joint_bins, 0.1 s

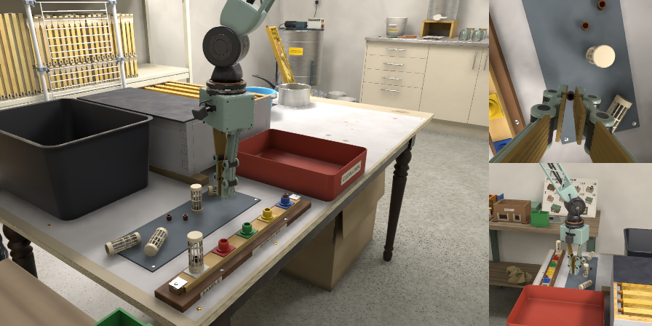R joints -23 52 97 0 30 -47, 797 323 826, 2 1 -100, 94 -34 2, 10. Torso joints 149. Camera 219 1003 1250, 56 -74 -37, -79 -61 0

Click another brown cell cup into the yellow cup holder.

126 123 138 129 122 127 0 128
